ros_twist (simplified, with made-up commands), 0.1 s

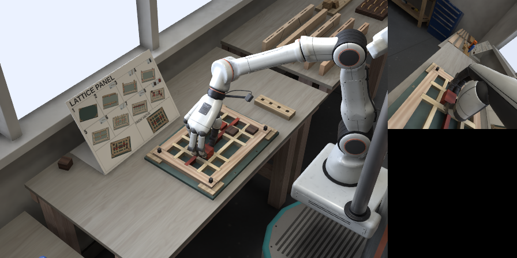R 470 328 57, -1 0 -100, 2 100 0, 34, tips 21 39 176, 33 94 178, 9 95 178, -14 60 80, -31 59 72. Base. Camera -312 1368 1318, 47 -58 -67, -78 -63 0

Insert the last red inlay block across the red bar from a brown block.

twist: {linear: {x: 0.009, y: 0.014, z: -0.014}, angular: {x: 0.00, y: 0.00, z: 0.00}}
gripper: {position: 0.020}
thumb: {thumb_x: 0.000, thumb_y: 0.000, thumb_z: 0.000}
index: {index_x: 0.000, index_y: 0.000, index_z: 0.000}
middle: {middle_x: 0.000, middle_y: 0.000, middle_z: 0.000}
ring: {ring_x: 0.000, ring_y: 0.000, ring_z: 0.000}
little: {little_x: 0.000, little_y: 0.000, little_z: 0.000}
cmd_vel: {linear: {x: 0.000, y: 0.000}, angular: {z: 0.00}}
